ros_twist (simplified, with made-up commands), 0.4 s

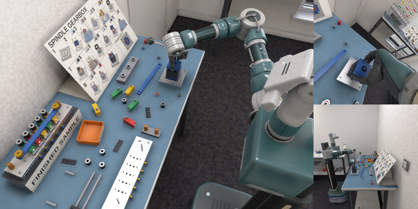R 466 -384 104, 0 1 -100, 0 -100 -1, 53, tips 15 12 124, 24 79 125, 6 80 125, -10 43 56, -22 42 51. Base. Camera 256 467 915, 20 -58 -79, -94 -33 0

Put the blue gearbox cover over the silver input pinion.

twist: {linear: {x: 0.000, y: -0.001, z: -0.024}, angular: {x: 0.00, y: 0.00, z: 0.00}}
gripper: {position: 0.038}
thumb: {thumb_x: 0.000, thumb_y: 0.000, thumb_z: 0.000}
index: {index_x: 0.000, index_y: 0.000, index_z: 0.000}
middle: {middle_x: 0.000, middle_y: 0.000, middle_z: 0.000}
ring: {ring_x: 0.000, ring_y: 0.000, ring_z: 0.000}
little: {little_x: 0.000, little_y: 0.000, little_z: 0.000}
cmd_vel: {linear: {x: 0.000, y: 0.000}, angular: {z: 0.000}}
